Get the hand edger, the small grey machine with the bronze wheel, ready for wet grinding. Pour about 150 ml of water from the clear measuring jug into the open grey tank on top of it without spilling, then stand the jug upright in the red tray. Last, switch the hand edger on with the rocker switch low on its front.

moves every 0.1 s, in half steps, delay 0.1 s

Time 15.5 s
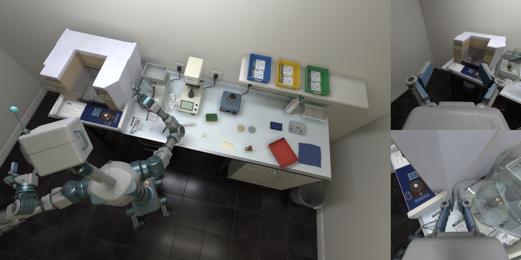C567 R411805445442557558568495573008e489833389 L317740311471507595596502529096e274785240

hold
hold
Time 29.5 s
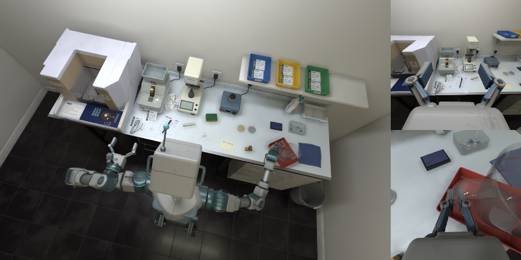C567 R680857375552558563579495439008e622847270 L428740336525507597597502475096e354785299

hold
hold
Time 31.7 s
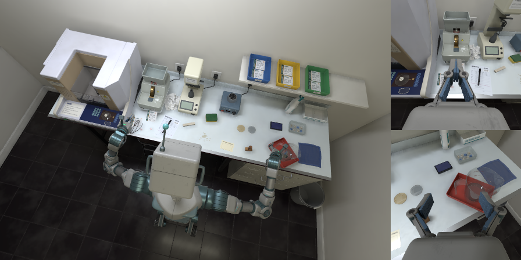C567 R666823357552558563579495439096e628836258 L415800402521539590597500477000e380851325

L491590542494500501500
L491588542494498501500
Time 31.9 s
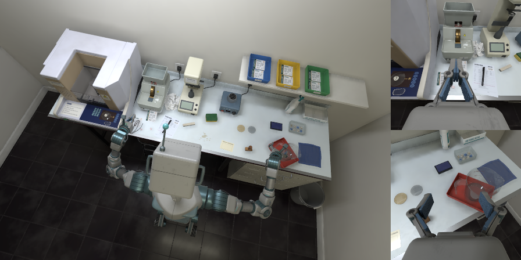C567 R666823357552558563579495439096e628836258 L414810407521541589597500477000e383857321

L491588542494498501500
L491590542494500501500
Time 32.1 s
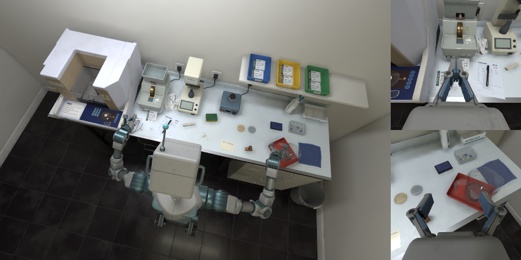C567 R666823357552558563579495439096e628836258 L413820411520543588598500478000e386861317

L489588542494500501500
L491588542494500501500e526524487
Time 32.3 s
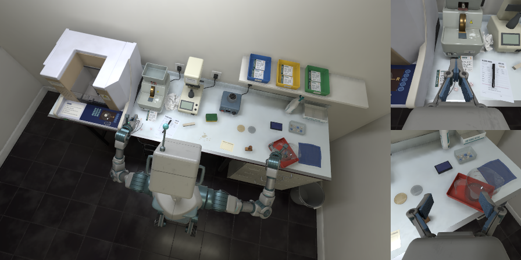C567 R666823357552558563579495439096e628836258 L412831416520546587597500478000e388863315

L495580541496500503500
L499574541
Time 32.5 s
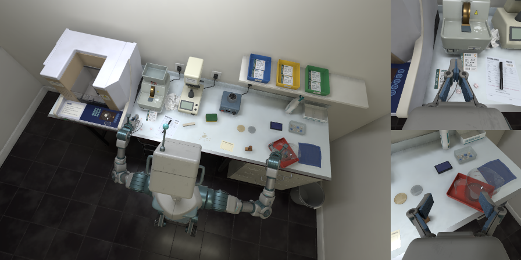C567 R666823357552558563579495439096e628836258 L411840421520548586597500478000e391866314

L503564538498498500500
L506556535
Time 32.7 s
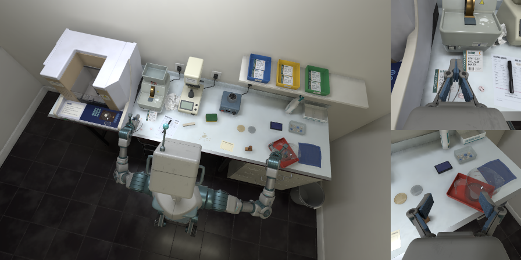C567 R666823357552558563579495439096e628836258 L411849426519548585597500478000e393867314

L505542530
L503528520
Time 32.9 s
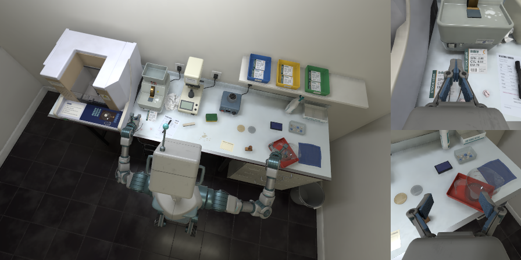C567 R666823357552558563579495439096e628836258 L412855429519549585598500478000e395868314

L500512510
hold
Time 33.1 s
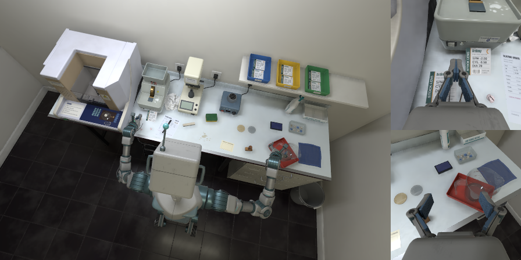C567 R666823357552558563579495439096e628836258 L412858431519549585598500478000e396869315

hold
hold
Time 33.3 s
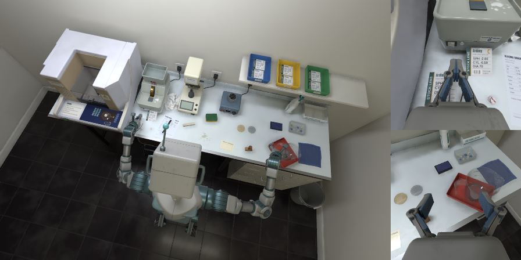C567 R666823357552558563579495439096e628836258 L412858432519549585598500478000e396869315

hold
hold
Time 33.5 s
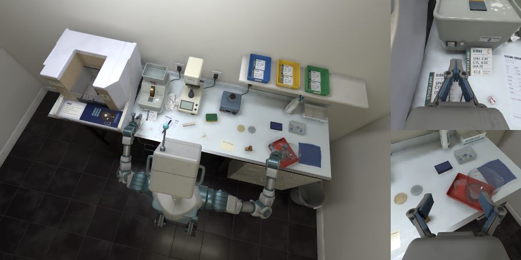C567 R666823357552558563579495439096e628836258 L412858432519549585598500478000e396869315

L497494496
hold
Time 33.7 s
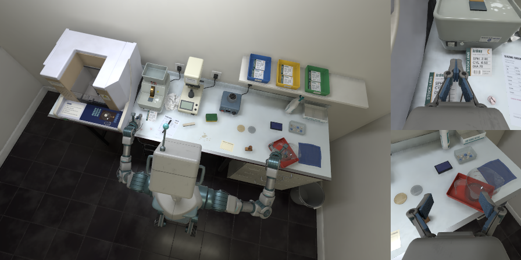C567 R666823357552558563579495439096e628836258 L412858432519549585598500478000e396869315

L498496498
hold
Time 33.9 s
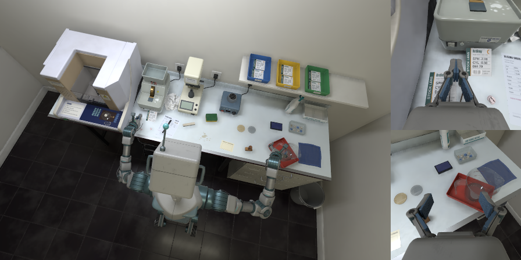C567 R666823357552558563579495439096e628836258 L412857431519549585598500479000e396869315

hold
L499502508
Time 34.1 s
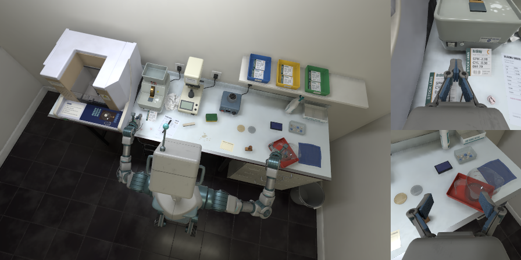C567 R666823357552558563579495439096e628836258 L412857431519549585598500479000e396869315

L499506518
L501508526
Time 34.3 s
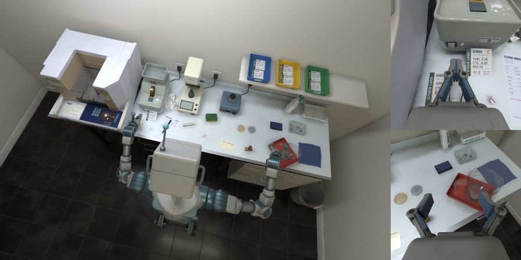C567 R666823357552558563579495439096e628836258 L412858432519549585598500478000e396868316

L502510532
L504512534
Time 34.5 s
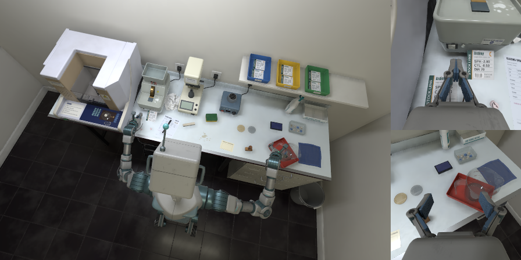C567 R666823357552558563579495439096e628836258 L412859435519549585598500479000e397868318

L502510532
L502504524
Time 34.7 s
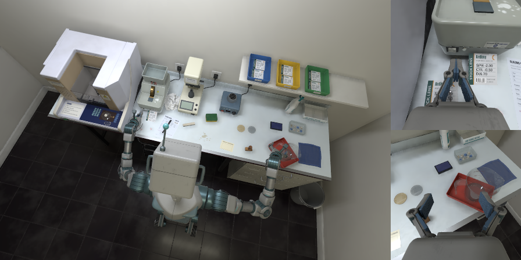C567 R666823357552558563579495439096e628836258 L413861440519549585598500478000e398867322

L503498518
L502496514502502498500
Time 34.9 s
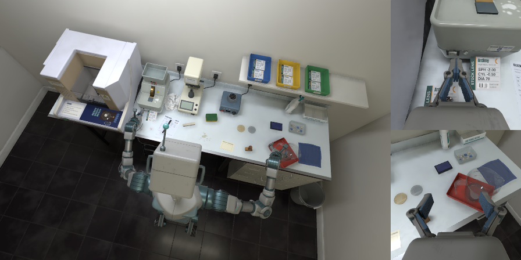C567 R666823357552558563579495439096e628836258 L413862443519549585598500479000e399867324

L502496512
L500498510500500500500
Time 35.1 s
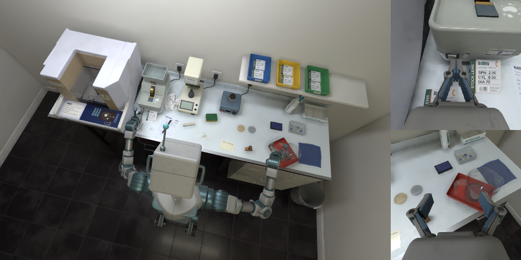C567 R666823357552558563579495439096e628836258 L413862445520548585597499478000e399866325

L500498510
L497498509
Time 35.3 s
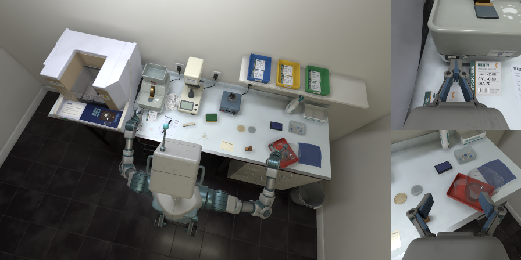C567 R666823357552558563579495439096e628837258 L414862445520549585597500478000e399866326

L497498505
L495496495
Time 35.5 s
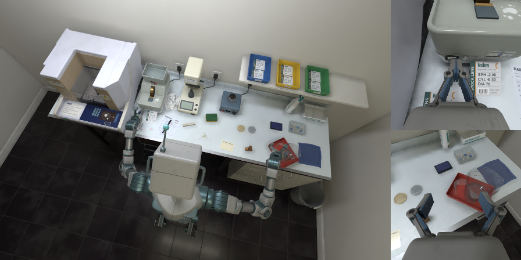C567 R666823357552558563579495439096e628836258 L414862445520549585597500478000e399866326

L490494479
L484482454
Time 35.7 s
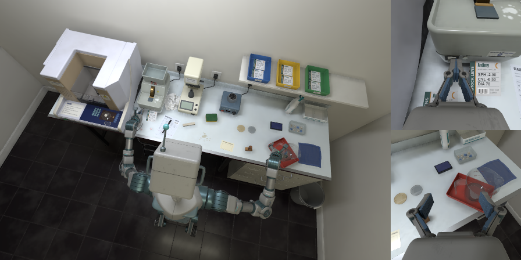C567 R666823357552558563579495439096e628836258 L414861444520549585598500478000e398867324

L481466436500500500540e483506458
L480448432500500500540
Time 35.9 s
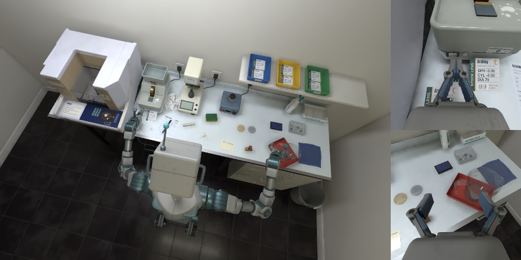C567 R666823357552558563579495439096e628836258 L412859439519549585598500478000e396867319

L483434436500500500540
L485428446500500500540
